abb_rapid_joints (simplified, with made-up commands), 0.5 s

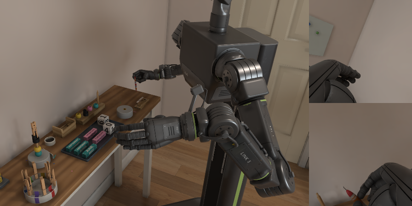R joints -57 19 45 92 -16 35 126, 192 -544 123, 86 37 -36, 45 -88 17, 0, tips 15 29 91, 16 46 92, 5 36 61, -8 34 54, -18 33 48. L joints -5 45 42 130 74 -61 62, 450 348 451, 54 -76 -37, -84 -51 -17, 81, tips 13 10 103, 18 -89 104, 3 -89 105, -11 -90 102, -24 -88 86. Torso joints 799. Base. Camera 614 921 853, -30 -81 -49, -95 32 5
T_ROB_R: MoveAbsJ [-57.4,18.6,44.8,92.3,-15.5,35.5,126.4], v10, fine, tool0;
T_ROB_R: g_MoveTo 0.0;
T_ROB_R: Set_thumb [14.9,29.1,91.0];
T_ROB_R: Set_index [16.0,46.2,91.8];
T_ROB_R: Set_middle [5.1,36.2,60.8];
T_ROB_R: Set_ring [-8.3,33.9,53.7];
T_ROB_R: Set_little [-17.5,33.3,48.4];
T_ROB_L: MoveAbsJ [-4.9,44.9,41.5,130.3,74.5,-61.3,61.9], v10, fine, tool0;
T_ROB_L: g_MoveTo 80.6;
T_ROB_L: Set_thumb [12.6,10.3,103.3];
T_ROB_L: Set_index [17.8,-89.0,104.3];
T_ROB_L: Set_middle [3.3,-89.5,105.3];
T_ROB_L: Set_ring [-10.6,-90.1,102.1];
T_ROB_L: Set_little [-23.6,-87.9,85.7];
Set_torso [798.9];
Set_base [0.0,0.0,0.0];

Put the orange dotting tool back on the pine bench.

T_ROB_R: MoveAbsJ [-53.2,25.6,42.5,90.6,-25.4,22.9,115.0], v150, fine, tool0;
T_ROB_R: Set_thumb [14.9,30.4,90.6];
T_ROB_R: Set_index [16.2,44.8,91.0];
T_ROB_R: Set_middle [5.1,36.3,60.2];
T_ROB_R: Set_little [-17.9,33.4,47.7];
Set_base [-0.1,-0.3,0.0];
